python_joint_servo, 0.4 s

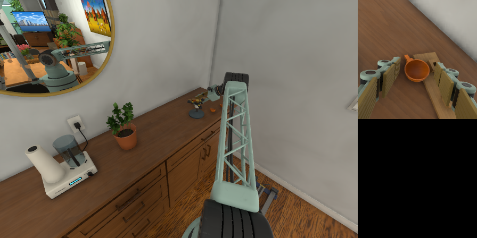R joints 60 78 43 61 61 47, 816 -861 40, 76 21 -62, 49 -81 33, 70. Torso joints 250. Camera 41 150 778, 57 -56 -61, -70 -71 0
arm.servo_j([1.053, 1.365, 0.747, 1.058, 1.063, 0.825])
arm.gripper.move(0.070)
torso.move(0.250)

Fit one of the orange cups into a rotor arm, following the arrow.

arm.servo_j([1.049, 1.370, 0.752, 1.066, 1.040, 0.804])
arm.gripper.move(0.030)
